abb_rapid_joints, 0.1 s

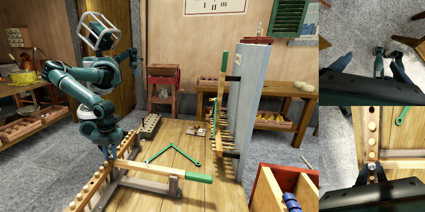R joints 67 134 -95 94 -75 67 65, 53 -672 129, 0 0 -100, 95 -31 0, 23. L joints 92 74 -65 133 110 -109 63, 298 280 278, 0 0 -100, 0 -100 0, 110. Torso joints 336. Base. Camera 93 -1266 571, 26 89 -37, 96 -28 -1
T_ROB_R: MoveAbsJ [67.0,134.0,-95.4,94.4,-74.9,67.4,64.5], vmax, fine, tool0;
T_ROB_R: g_MoveTo 22.8;
T_ROB_L: MoveAbsJ [92.4,73.9,-65.5,133.3,109.8,-108.8,62.9], vmax, fine, tool0;
T_ROB_L: g_MoveTo 110.0;
Set_torso [336.2];
Set_base [0.0,0.0,0.0];

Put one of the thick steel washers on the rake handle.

T_ROB_R: MoveAbsJ [67.1,133.8,-96.0,94.3,-75.0,66.8,64.6], vmax, fine, tool0;
T_ROB_R: g_MoveTo 0.2;
